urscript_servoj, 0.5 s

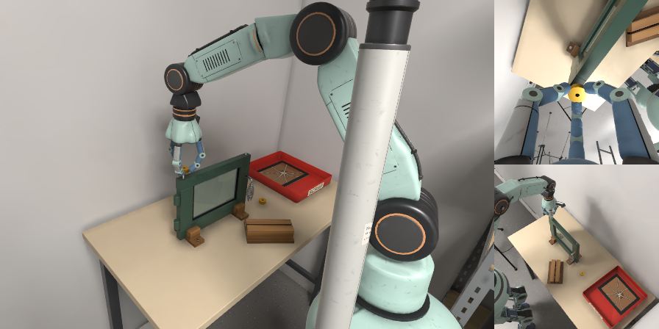R joints -30 26 87 -4 60 -167, 454 268 1024, -1 0 -100, -94 -34 1, 23, tips 0 -19 146, 18 10 146, -16 10 146. Torso joints 274. Base. Camera -270 519 1450, 75 -48 -46, -48 -87 11
servoj([-0.5299, 0.4456, 1.5268, -0.0733, 1.0559, -2.9229])
rq_move(214)
set_thumb([0.000, -0.019, 0.146])
set_index([0.018, 0.010, 0.146])
set_middle([-0.016, 0.010, 0.146])
set_torso([0.274])
set_base([0.000, 0.000, 0.0000])

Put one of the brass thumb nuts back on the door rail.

servoj([-0.5332, 0.4492, 1.5339, -0.0764, 1.0416, -2.9155])
rq_move(240)
set_thumb([0.000, -0.009, 0.142])
set_index([0.004, 0.003, 0.139])
set_middle([-0.003, 0.003, 0.139])
